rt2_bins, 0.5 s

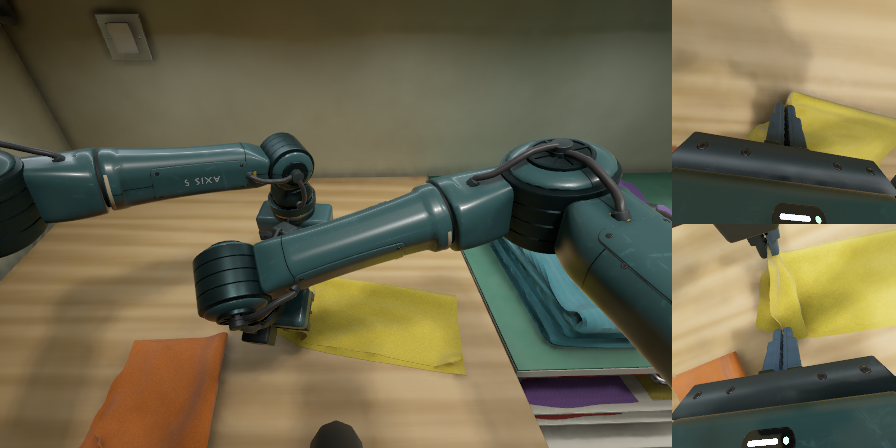R 402 79 859, 42 -9 -90, -13 -99 3, 2. L 519 59 857, 7 -4 -100, -14 -99 3, 3. Base. Head 0 40. Camera 114 0 1284, 77 0 -64, 0 -100 0

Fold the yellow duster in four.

0 123 102 156 138 128 127 255 123 103 158 123 130 128 255 128 128 128 128 128
